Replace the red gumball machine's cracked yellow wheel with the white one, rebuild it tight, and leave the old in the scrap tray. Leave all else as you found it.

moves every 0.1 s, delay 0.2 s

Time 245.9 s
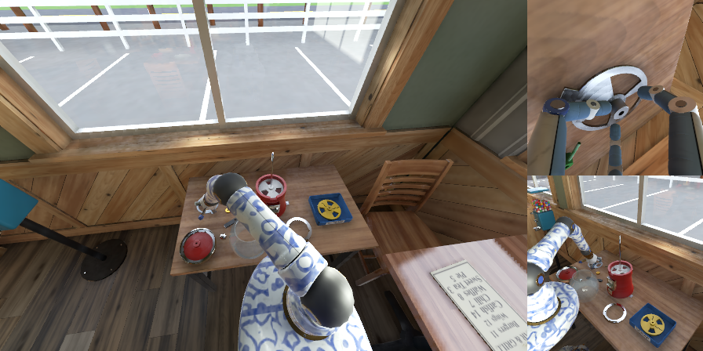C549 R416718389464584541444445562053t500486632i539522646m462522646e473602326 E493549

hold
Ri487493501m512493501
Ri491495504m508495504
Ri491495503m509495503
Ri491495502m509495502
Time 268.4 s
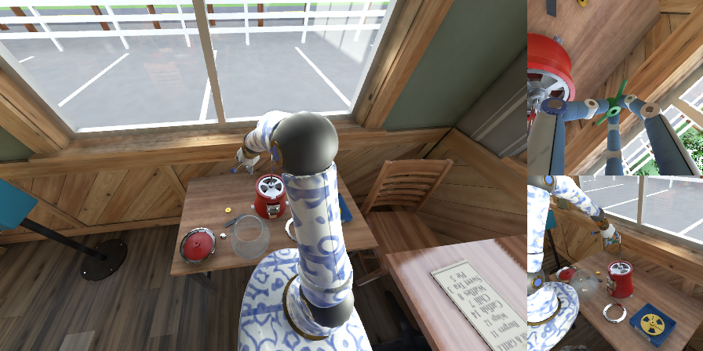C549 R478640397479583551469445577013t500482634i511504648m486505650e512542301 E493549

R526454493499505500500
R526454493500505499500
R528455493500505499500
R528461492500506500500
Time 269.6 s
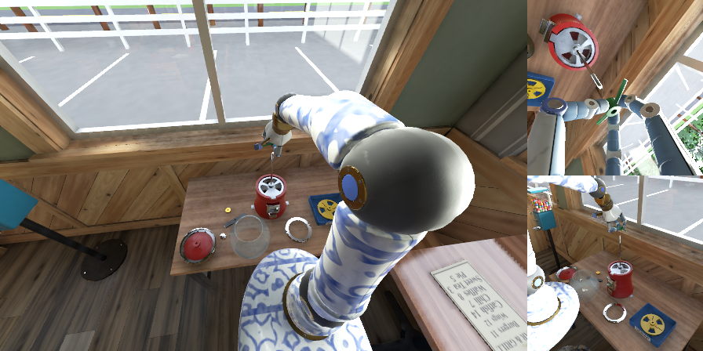C549 R507609388489583554484445582013t500482634i511504648m486505650e527533277 E493549

hold
hold
hold
R500500500
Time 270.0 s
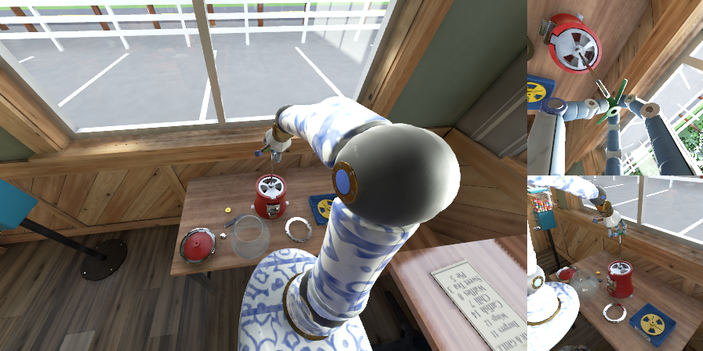C549 R507614388490583554484445582013t500482634i511504648m486505650e526533279 E493549

R499501500
R498502501
R497502501
R498503500
R499504500
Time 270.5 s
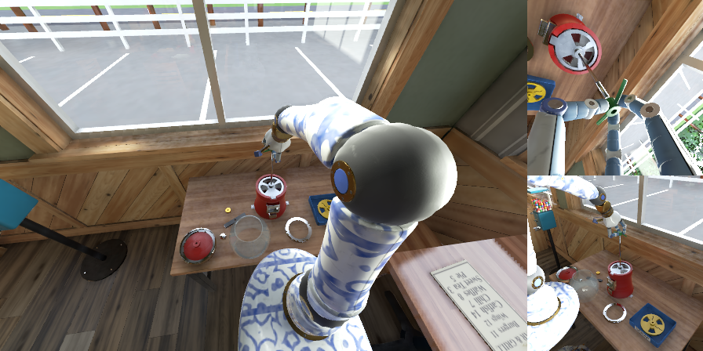C549 R507615388490583554484445582013t500482634i511504648m486505650e526533279 E493549

R500504500
R500504500
R500505500
R500505500
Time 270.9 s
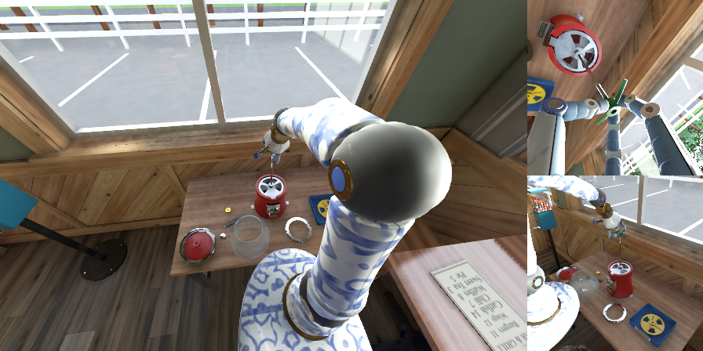C549 R506617388490583554484445582013t500482634i511504648m486505650e526533280 E493549

R500505500
R501504500
R501503500
hold
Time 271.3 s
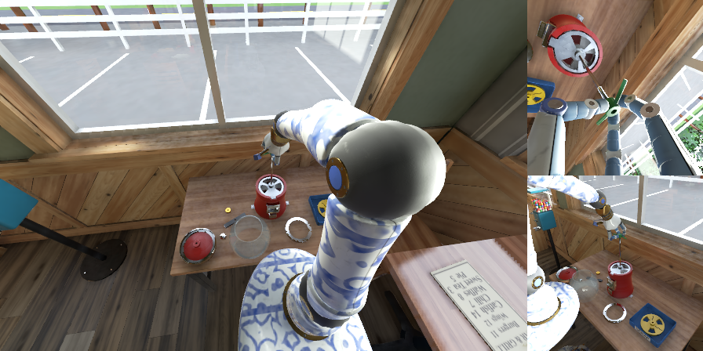C549 R506619388490583554484445582013t500482634i511504648m486505650e525534281 E493549

hold
hold
R500508500
R500519500
R500531500
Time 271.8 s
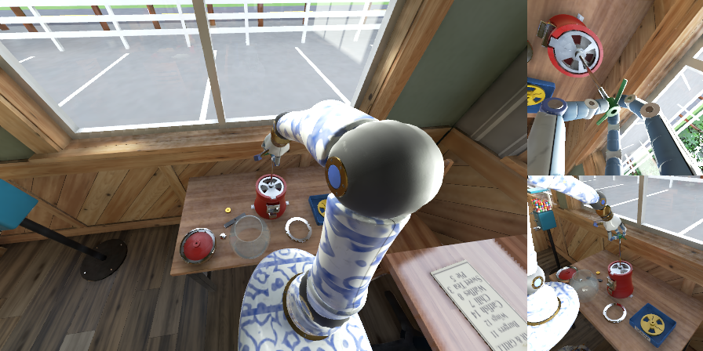C549 R507620388490583554484445582013t500482634i511504648m486505650e525534281 E493549

R500541500
R500546500
R500550500
R500551499
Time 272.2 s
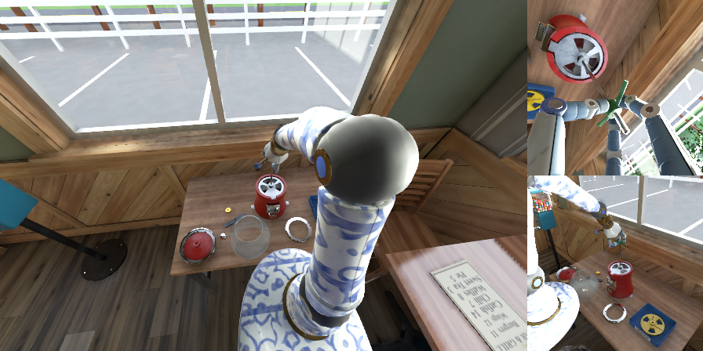C549 R506632388490583554484445582013t500482634i511504648m487506649e523535287 E493549

R501550499
R500544499m514491492
R500538499
R500526499
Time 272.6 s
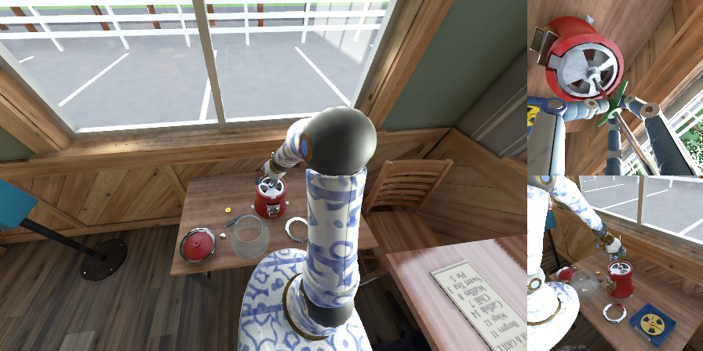C549 R506652388490583554484445582013t500482634i511503648m487505649e522541302 E493549

R500515499
R500507499
hold
hold
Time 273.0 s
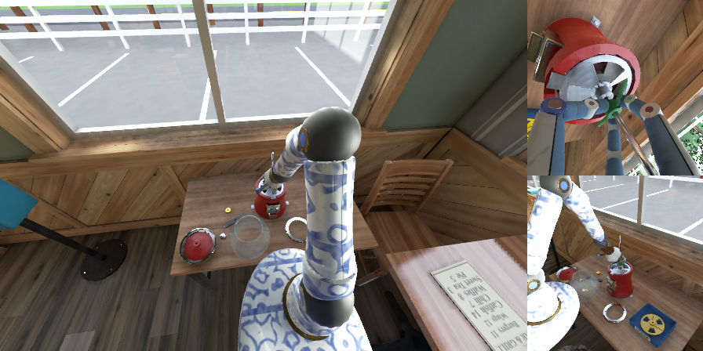C549 R506667388490583554484445582013t500482634i511503648m487505649e524546311 E493549

hold
R500500499
R500502499
R500504500
R500505500
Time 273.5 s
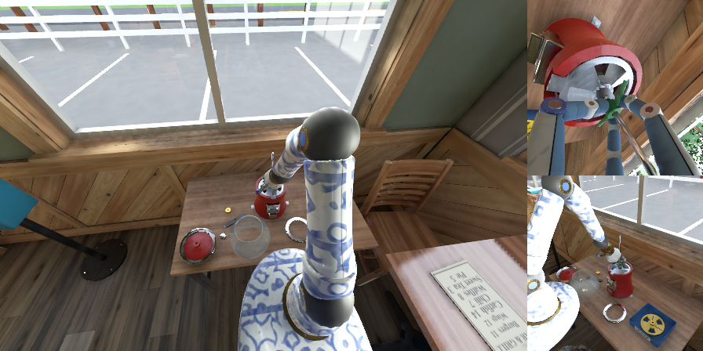C549 R506667388490583554484445582013t500482634i511503648m487505649e524546312 E493549

R500504499
R500504499
R500505500
R500499500
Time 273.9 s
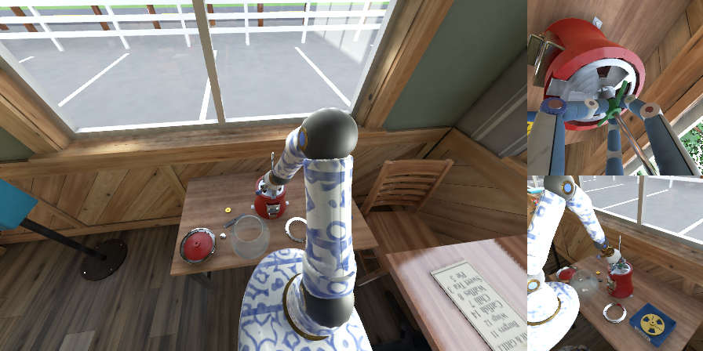C549 R506669388490583554484445582013t500482634i511504648m487505649e524547314 E493549

hold
hold
hold
hold
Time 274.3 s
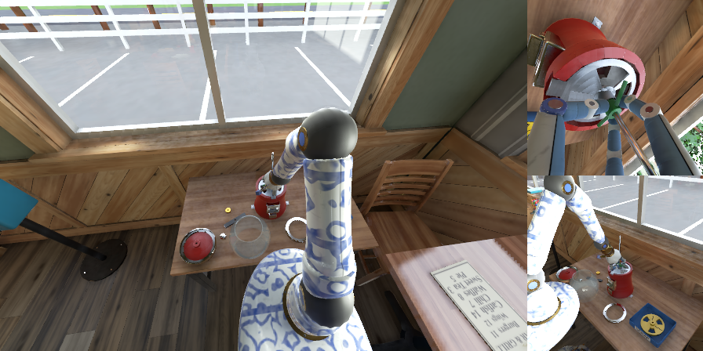C549 R506669388490583554484445582013t500482634i510504648m487506649e524547314 E493549

hold
Rt500500499i510506500m489507500
Rt500501500i509505499m491505499
Rt500500501i509505499m491505499
Rt500500501i511506500m488507500
Ri515508501m484509501
Ri516509502m488507502
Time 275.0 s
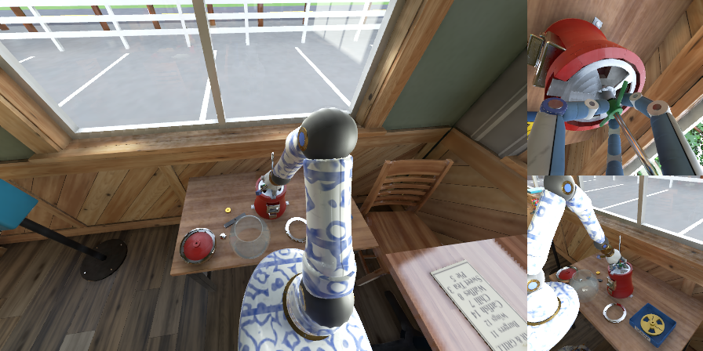C549 R506669388490583554484445582024t500482634i518508647m479510648e524547314 E493549

Ri511506502
Rm498501501
hold
hold
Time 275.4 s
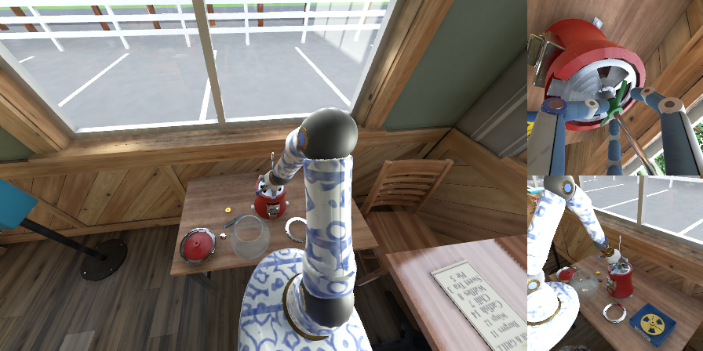C549 R506669388490583554484445582046t500482634i533517649m465518650e524547314 E493549

R501494497
R501488493
R502483491i500501499m500500499
R502481489i501502498m500501498
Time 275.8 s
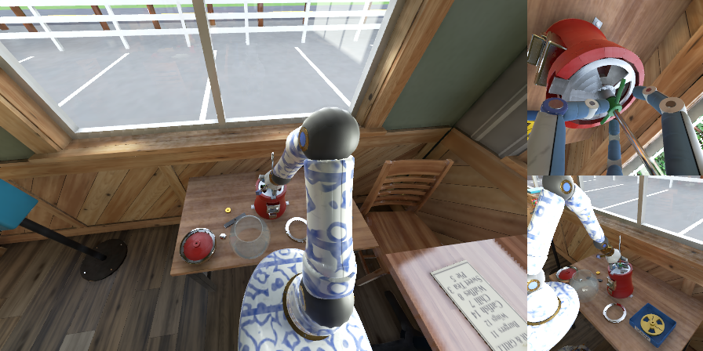C549 R506668387490583554484445582048t500482635i535517650m465518650e524547313 E493549

R503483485i501503498m499502497
R505487481i501502498
R504491484m499502498
R502494489
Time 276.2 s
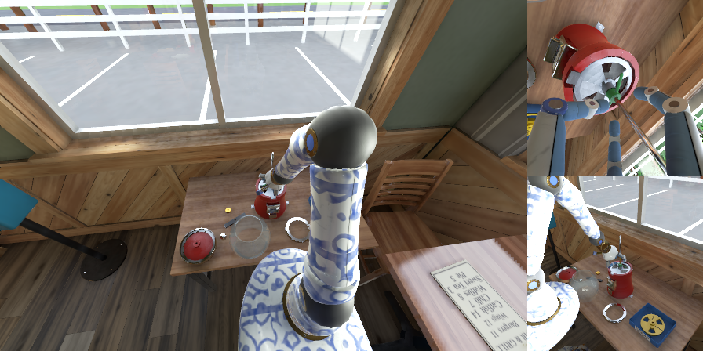C549 R507660381489583554484445582049t500482635i535519648m465519648e524541304 E493549

R501497494
Ri500501500
hold
hold
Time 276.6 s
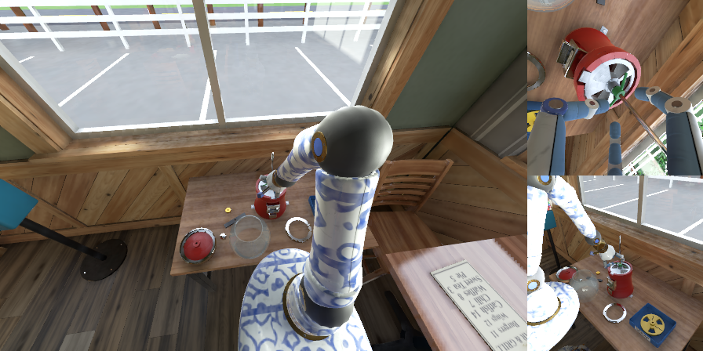C549 R508658377490583554484445582050t500482635i536520647m465520647e526539298 E493549

R500496498499500500500t500484503i498499493m502499493
R500491495t500488499i493496487m507496487
R496485493499499500500t500493497i493496487m508496487
R490481492498497500500i492495492m509495492
R482485487497494499500i491495497m509495497
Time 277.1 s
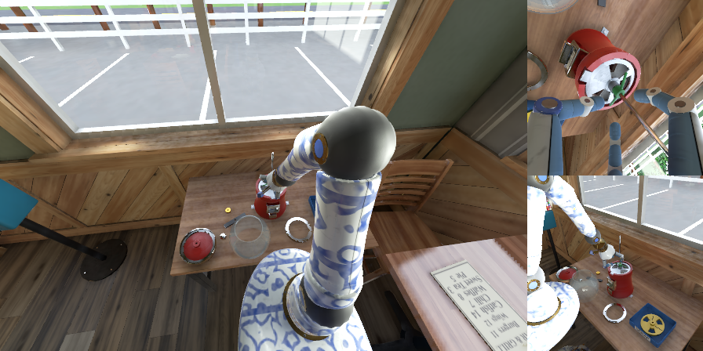C549 R508656376489584554484445582052t500472636i532518641m468518641e525538296 E493549

R473494480496492499500i491495499m509495499
R466504475495489499500t500502500i490494500m511494500
R461511472494487498500t500505500i493496500m506496500
R459516471493487497500t500508500m505497500
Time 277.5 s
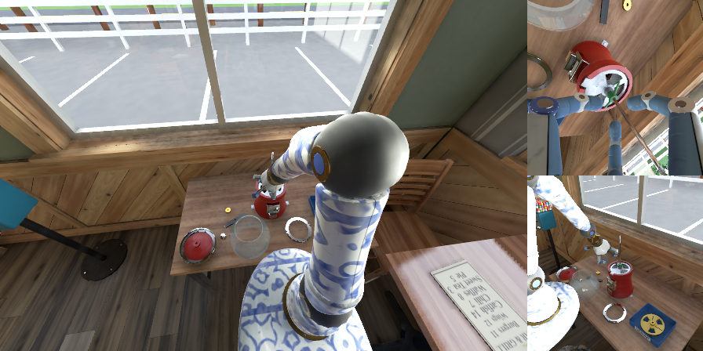C549 R500651370486586549477449583035t500473633i522513633m479513633e522535288 E493549

R459518470492486497500t500511500i496498499m504498499
R459518471492486496500t500504497i492495495m508495495
R460518471492486496500t500499500i498499500m502499500
R459519470492485495500t500502501
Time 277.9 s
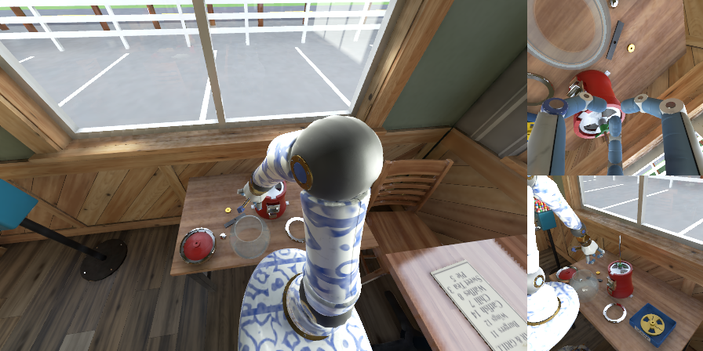C549 R483657357481591537459459581019t500480633i515509633m486508633e516536288 E493549

R459518471492485495500t500506498i494497496m506497496
R460518471492486495500t500501501i501500501m499501501
R459519471493486495500t500502500m498501501
R459520471493486494500i504502503
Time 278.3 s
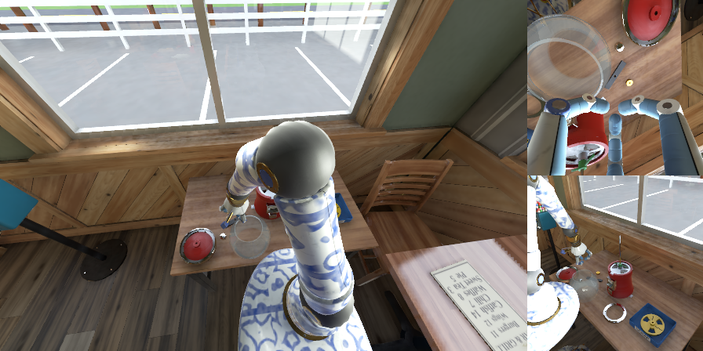C549 R465666344482596522439472574011t500484632i511507632m489506632e505540291 E493549

R461522472494487494500
R463527473495488494500
R467532475495489494500
R472539480495491495500
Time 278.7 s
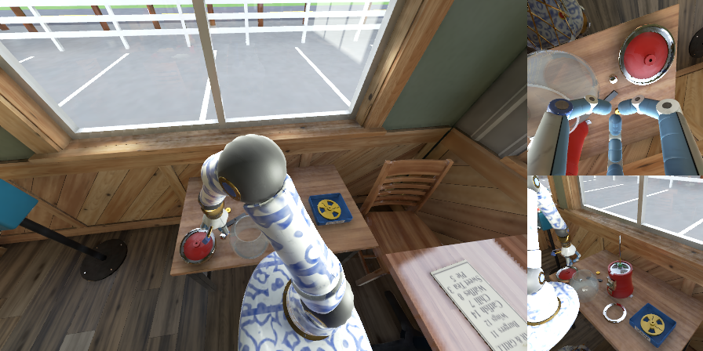C549 R447675331489599509423486562012t500486632i512507633m488507632e491547293 E493549

R478545485496493496500
R487546490498496496500
R493542494498498497500
R498531498
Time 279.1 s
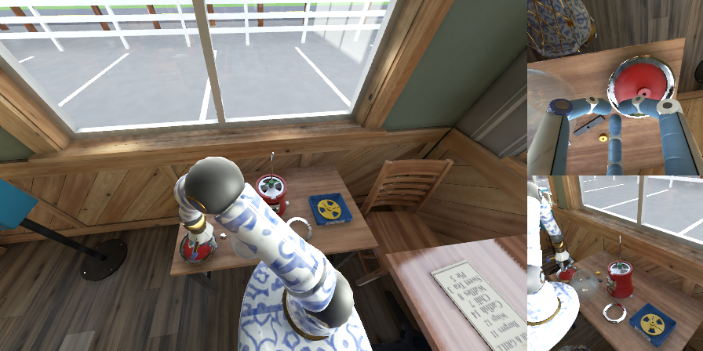C549 R435692322497600501414497551012t500486632i512507633m488507632e475561297 E493549

R500520500
R500509500
hold
hold
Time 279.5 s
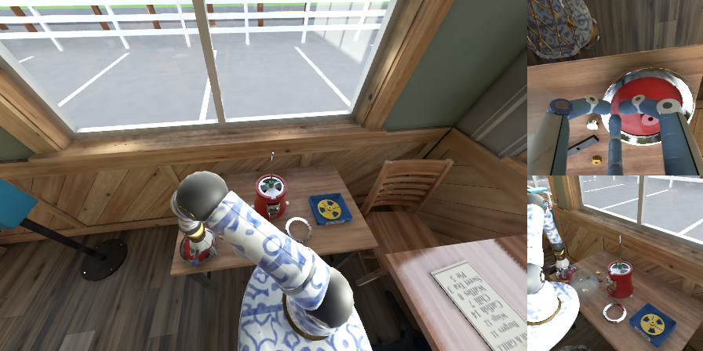C549 R433706320500600499413501549012t500486632i512507633m488507632e467573300 E493549

hold
Rt500505500i495498500m504498500
hold
Rt500505500i495497500m504497500
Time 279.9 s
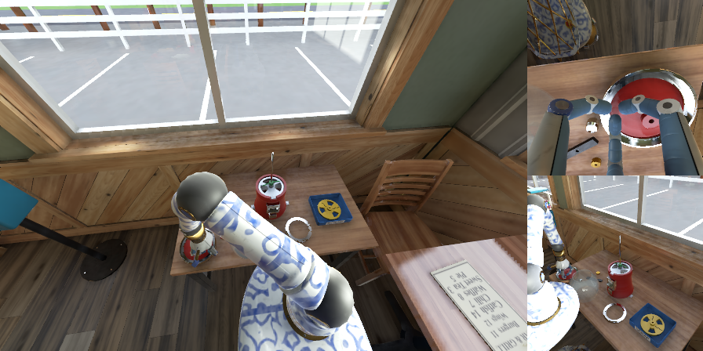C549 R433707320500600499413500549012t500486632i512507633m488507632e467573300 E493549

Rt500504500i495497500m504497500
Rt500504500i496497500m504497500
Rt500504500i496498499m504498500
Rt500502499i497498497m503499498
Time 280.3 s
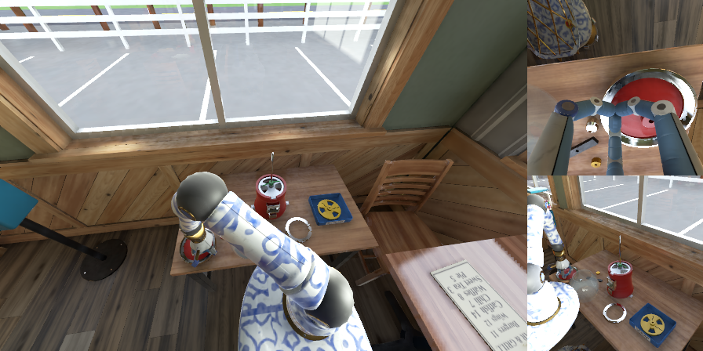C549 R433707320500600499413500550001t500491632i507504633m492505633e467573300 E493549

Rt500503498i495497496m504498497
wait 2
Rt500479508
hold
Rt500479506
Rt500490502
hold
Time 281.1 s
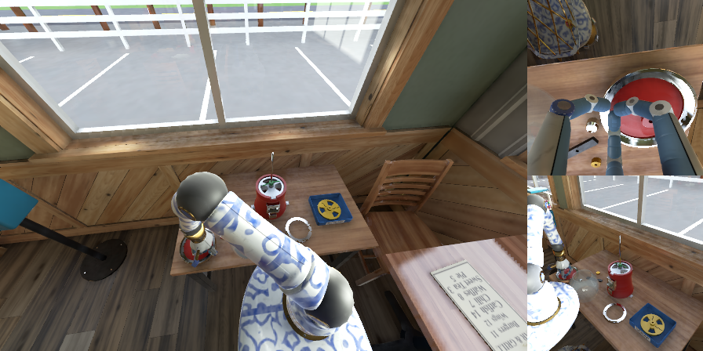C549 R433707320500600499413500549008t500479639i506503633m493503633e467573300 E493549

Rt500499500
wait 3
R500501500
R501503500501500500500
R501504499
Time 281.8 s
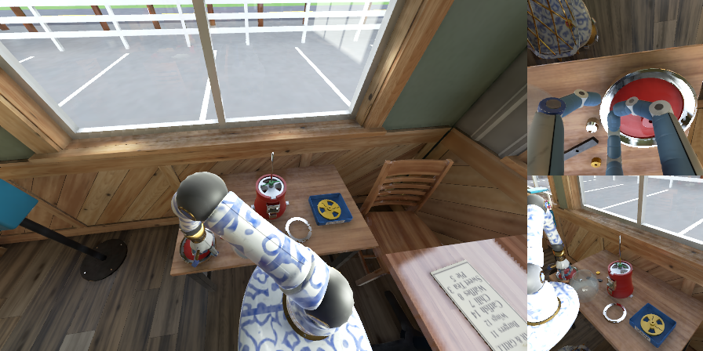C549 R433707320500600499413500550014t500469641i506502633m493502633e467573300 E493549

R501504499
R501504499
R500504499
R500504499500499500500
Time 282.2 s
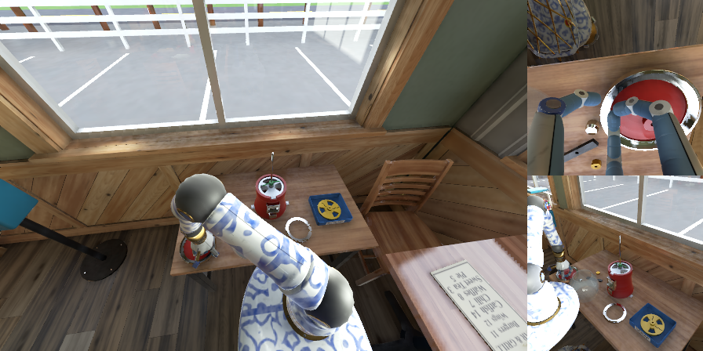C549 R433709320500600500413500549014t500469641i506502633m493502633e466574300 E493549

R500504499
R501504499
R501504499
R501505499
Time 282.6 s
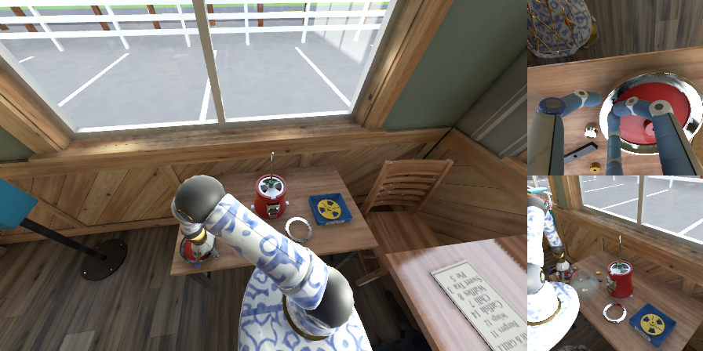C549 R433711320500600500413500549014t500469641i506502633m493502633e465575300 E493549

R500505500
R500504500
R500504500
R500504500
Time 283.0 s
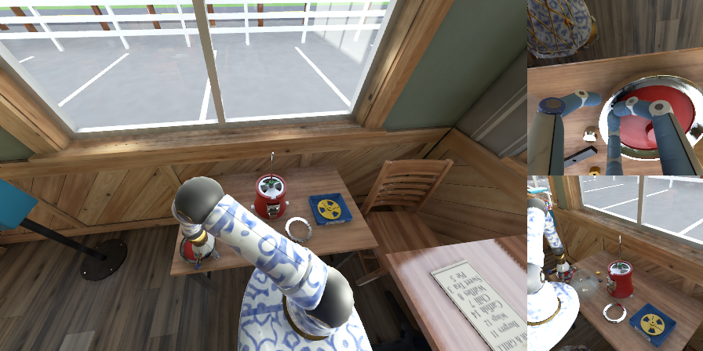C549 R433713319500600500413500549014t500469641i506502633m493502633e464577300 E493549

R500505500
R500505500
R500504500
R500499500
